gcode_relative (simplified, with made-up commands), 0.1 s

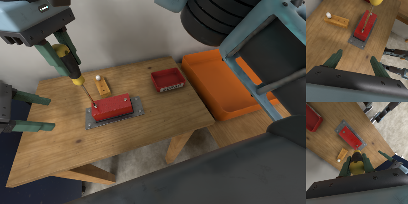R 476 91 224, -3 -1 -100, -86 51 2, 31. L 452 207 107, 14 -55 -82, -97 -26 1, 85. Base. Camera 198 -22 400, 56 -17 -81, -30 -96 0

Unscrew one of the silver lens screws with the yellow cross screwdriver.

T1 G91 G1 X0.6 Y-14.9 Z2.2 A-0.1 B0.0 C-2.9 S0.0
